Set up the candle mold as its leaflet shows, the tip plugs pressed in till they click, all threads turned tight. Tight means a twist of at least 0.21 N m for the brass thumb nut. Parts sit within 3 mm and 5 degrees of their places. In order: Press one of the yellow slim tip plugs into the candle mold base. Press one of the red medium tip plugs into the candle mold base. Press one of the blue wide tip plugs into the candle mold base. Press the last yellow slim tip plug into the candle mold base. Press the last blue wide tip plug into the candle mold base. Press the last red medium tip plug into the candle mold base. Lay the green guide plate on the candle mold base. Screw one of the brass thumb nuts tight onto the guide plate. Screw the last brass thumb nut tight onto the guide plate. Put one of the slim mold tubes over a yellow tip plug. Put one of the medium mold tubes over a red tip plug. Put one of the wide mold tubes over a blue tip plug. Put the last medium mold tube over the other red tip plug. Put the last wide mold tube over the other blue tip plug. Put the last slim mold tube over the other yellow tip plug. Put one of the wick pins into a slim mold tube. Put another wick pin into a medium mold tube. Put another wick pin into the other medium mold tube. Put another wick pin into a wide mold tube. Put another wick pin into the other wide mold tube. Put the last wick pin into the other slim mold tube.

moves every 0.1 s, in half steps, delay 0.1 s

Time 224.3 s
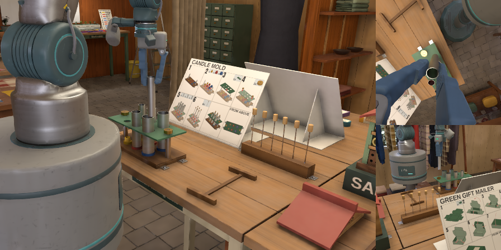C520 R467565530501600500400501502023e441435467

R434492586
R435504583
R439522577
R448540567
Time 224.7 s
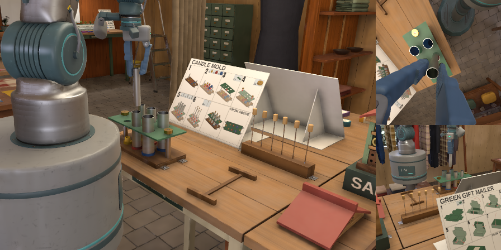C520 R453565548501600500400501502023e438440479

R463556546
R477562527
R488552512
R494534502
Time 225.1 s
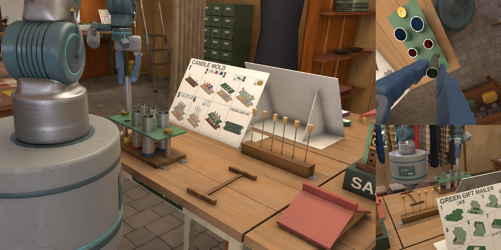C520 R446577557500600500400500502023e437446490

R497516499
hold
hold
hold
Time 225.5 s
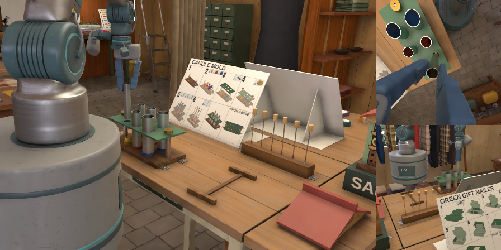C520 R445580557500600500400500502023e437447491

R498502494504500500500
R498506494508500499500
R498506494508500499500
R498506496
R499504498
